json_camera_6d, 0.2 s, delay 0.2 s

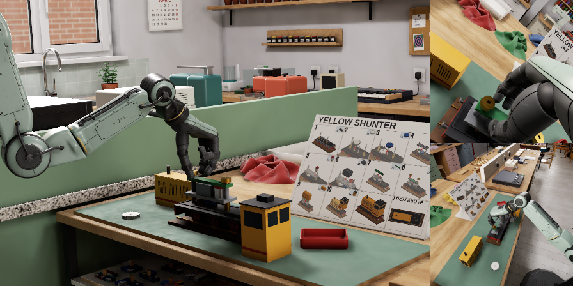R -45 71 1828, 8 98 20, 72 -19 67, 29, tips 19 32 148, 31 80 150, 8 80 150, -13 49 79. Camera 532, -4 -99 -17
{"arm": {"position": [-0.045, 0.071, 1.828], "rotation": [-0.690, -0.093, 0.717, 0.719, -0.194, 0.667], "gripper": 0.029, "thumb": [0.019, 0.032, 0.148], "index": [0.031, 0.080, 0.150], "middle": [0.008, 0.080, 0.150], "ring": [-0.013, 0.049, 0.079]}}

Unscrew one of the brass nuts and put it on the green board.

{"arm": {"position": [-0.081, 0.067, 1.861], "rotation": [-0.690, -0.090, 0.719, 0.720, -0.194, 0.667], "gripper": 0.029, "thumb": [0.020, 0.032, 0.148], "index": [0.031, 0.080, 0.150], "middle": [0.008, 0.080, 0.150], "ring": [-0.013, 0.048, 0.079]}}
